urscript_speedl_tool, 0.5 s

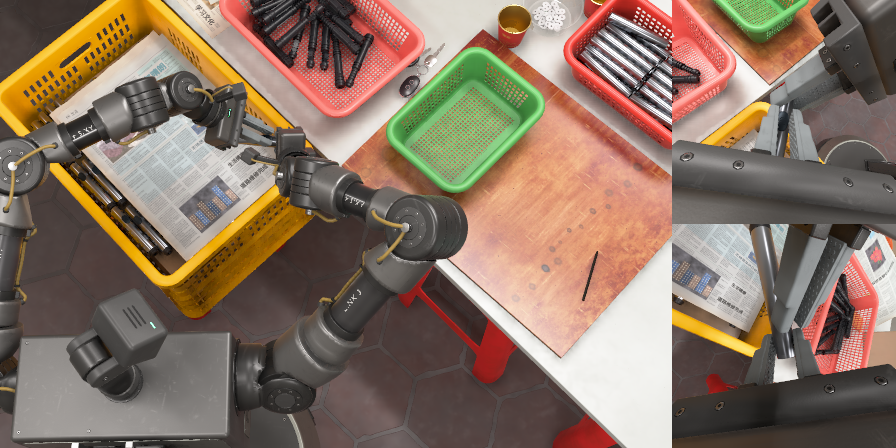R -175 1679 778, -27 71 66, 8 -66 74, 22. L -203 1660 786, 69 72 -7, -15 5 -99, 14. Camera 1867, -4 94 34, 100 4 0

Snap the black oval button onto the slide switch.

speedl(in_tool([0.000, 0.000, 0.000, 0.00, 0.00, 0.00]), a=5) # right
rq_move(255) # right
speedl(in_tool([0.009, 0.000, -0.011, 0.00, 0.00, 0.00]), a=5) # left
rq_move(231) # left
